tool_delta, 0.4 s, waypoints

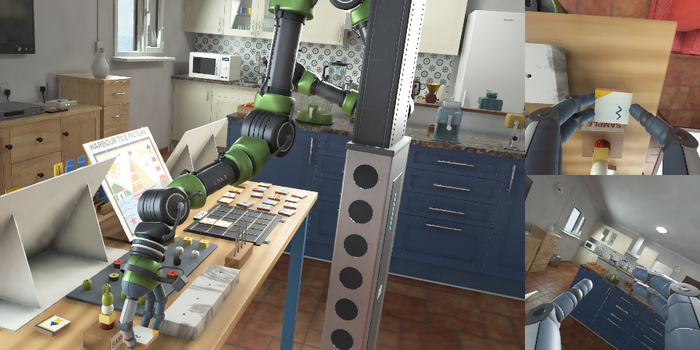R 50 106 1872, 0 -16 99, 82 -57 -9, 54, tips 0 -36 145, 12 35 147, -12 35 147. L -180 539 815, 0 100 0, -31 0 -95, 45, tips 0 31 145, 12 -31 146, -12 -31 146. Base. Camera 588, 2 26 97, 100 -9 0

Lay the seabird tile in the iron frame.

R499500501500500500501t500501500i500500500m500500500 L466371432500500500485t500496499i500502499m500502499 B500500500
